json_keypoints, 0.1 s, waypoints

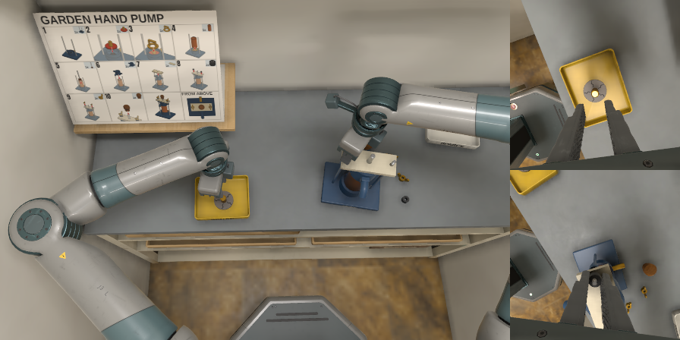R 574 -75 1028, 0 0 -100, 79 -61 0, 18. L 530 253 936, 0 0 -100, 98 -18 0, 32. Base. Camera 208 165 1916, 35 -1 -94, -2 -100 0
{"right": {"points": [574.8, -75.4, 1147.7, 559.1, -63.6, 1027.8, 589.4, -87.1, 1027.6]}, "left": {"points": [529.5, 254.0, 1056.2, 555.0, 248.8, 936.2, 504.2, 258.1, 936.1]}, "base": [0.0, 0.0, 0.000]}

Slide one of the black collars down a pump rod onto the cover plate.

{"right": {"points": [574.8, -74.8, 1143.0, 552.9, -58.1, 1023.1, 595.9, -91.3, 1022.9]}, "left": {"points": [530.0, 253.6, 1056.2, 555.2, 248.8, 936.1, 504.3, 257.9, 936.2]}}
